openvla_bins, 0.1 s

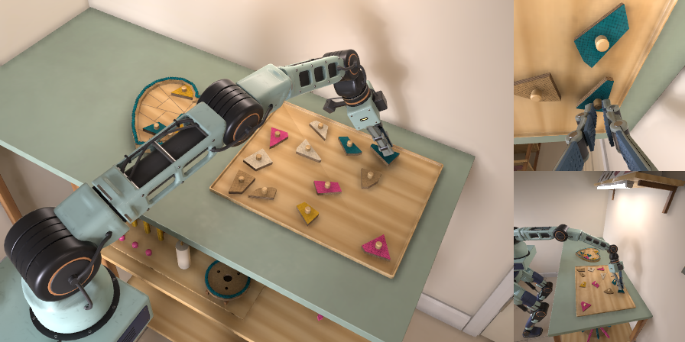R 326 -64 1297, 51 59 62, 8 -76 65, 12. Base. Camera 974, 4 -66 -75

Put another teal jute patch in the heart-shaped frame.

122 123 120 128 131 132 0 128 128 128
